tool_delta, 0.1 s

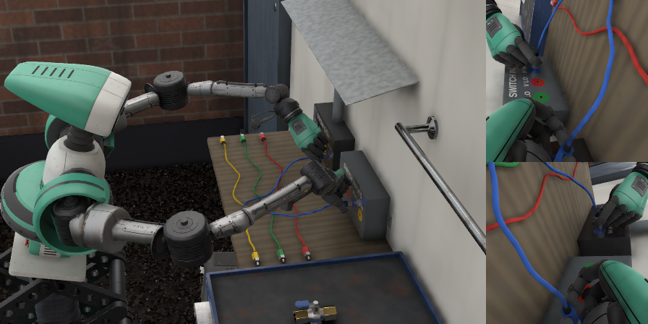R 250 1053 1503, 60 80 9, -16 1 99, 3, tips 17 34 106, 20 59 108, 6 45 63, -10 44 56, -22 42 51. L 211 1053 1738, 61 79 10, -15 0 99, 4, tips 18 -33 107, 19 -58 108, 6 -45 63, -10 -43 56, -22 -42 51. Base. Camera 2020, 0 52 85, 100 1 0

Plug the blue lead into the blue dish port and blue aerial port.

R497500503500500500497t502509495i501490495m500500500r500500500l501499500 L497500503500500500496t501488493i501511494m500501500r500500500l501501501 B500500500
